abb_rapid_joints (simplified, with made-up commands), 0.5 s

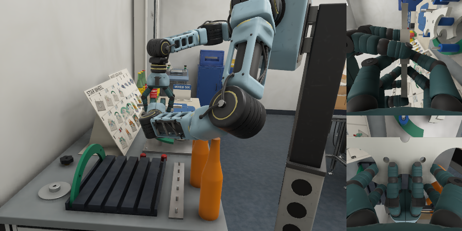R joints 81 -10 -101 68 -93 77 50, 416 129 189, -2 2 -100, -88 -47 1, 83, tips 20 -49 131, 19 50 132, -19 43 132, -19 -41 132. L joints -13 36 -17 99 134 -43 -111, 424 112 181, 47 -88 -2, -2 2 -100, 3, tips 18 10 130, 19 -10 130, -19 -10 130, -19 10 131. Torso joints 856. Base. Camera -78 879 426, 47 -83 -29, -86 -50 4
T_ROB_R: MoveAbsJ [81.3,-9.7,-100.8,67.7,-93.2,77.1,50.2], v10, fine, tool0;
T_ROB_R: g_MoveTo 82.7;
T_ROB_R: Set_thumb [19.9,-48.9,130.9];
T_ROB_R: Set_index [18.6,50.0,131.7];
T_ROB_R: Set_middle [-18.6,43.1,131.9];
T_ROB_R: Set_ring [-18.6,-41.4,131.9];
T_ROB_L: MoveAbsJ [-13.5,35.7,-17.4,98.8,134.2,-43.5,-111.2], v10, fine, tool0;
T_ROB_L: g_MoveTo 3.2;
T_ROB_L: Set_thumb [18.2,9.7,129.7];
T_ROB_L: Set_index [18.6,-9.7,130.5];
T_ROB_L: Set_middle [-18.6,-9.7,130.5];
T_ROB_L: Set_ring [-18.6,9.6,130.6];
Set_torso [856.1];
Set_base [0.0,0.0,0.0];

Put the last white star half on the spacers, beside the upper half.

T_ROB_R: MoveAbsJ [81.7,-9.4,-100.5,68.1,-93.0,77.5,50.4], v10, fine, tool0;
T_ROB_R: g_MoveTo 70.3;
T_ROB_R: Set_thumb [18.6,-45.4,131.8];
T_ROB_R: Set_index [18.6,44.5,132.6];
T_ROB_R: Set_middle [-18.6,49.0,132.0];
T_ROB_R: Set_ring [-18.6,-48.3,132.0];
T_ROB_L: MoveAbsJ [-13.7,36.2,-17.2,99.6,134.2,-43.1,-110.6], v10, fine, tool0;
T_ROB_L: g_MoveTo 10.2;
T_ROB_L: Set_thumb [18.2,14.6,130.1];
T_ROB_L: Set_index [18.6,-14.3,130.8];
T_ROB_L: Set_middle [-18.6,-14.4,130.7];
T_ROB_L: Set_ring [-18.6,14.5,130.9];
